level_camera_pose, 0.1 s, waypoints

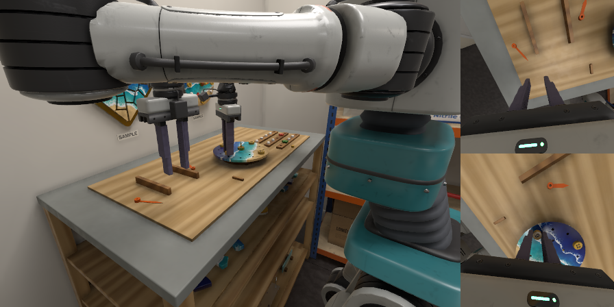R -13 266 757, 0 100 0, -35 0 94, 23. L -136 213 499, 0 100 0, 68 0 73, 37. Base. Camera 334, -1 35 94, 100 2 0
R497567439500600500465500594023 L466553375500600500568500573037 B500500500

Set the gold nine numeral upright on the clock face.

R497567439500600500465500594000 L466553375500600500568500574037
